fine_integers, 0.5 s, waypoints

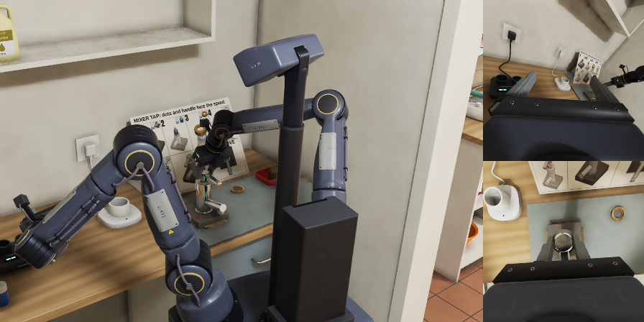R 535 -50 989, 44 8 -89, 18 -98 0, 37. L 335 448 1090, 93 -36 -7, -31 -86 40, 110. Base. Camera -1034 662 1843, 80 -43 -42, -46 -89 4
53498,-5035,98872,-30064,-2724,-7115,3718,33487,44808,109045,19813,395,17055,11000,0,0,0

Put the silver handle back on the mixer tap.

53706,-5032,98879,-30073,-2727,-7102,7219,33537,44814,109030,19810,385,17067,11000,3,-6,-4
